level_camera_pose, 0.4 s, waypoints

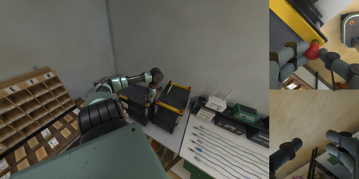R 287 744 -284, 15 98 -9, -22 12 97, 36, tips 0 -27 145, 12 26 147, -12 26 147. L 103 529 496, -12 99 3, 21 6 -98, 12, tips 0 14 145, 12 -15 146, -12 -15 146. Base. Head 65 40. Camera 1695, 0 64 77, 100 0 0
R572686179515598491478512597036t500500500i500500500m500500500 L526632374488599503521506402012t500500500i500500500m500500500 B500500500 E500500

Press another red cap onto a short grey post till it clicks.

R572686179515598491478513597036 L525634373493599508521509403000t500490496i500509497m500507497
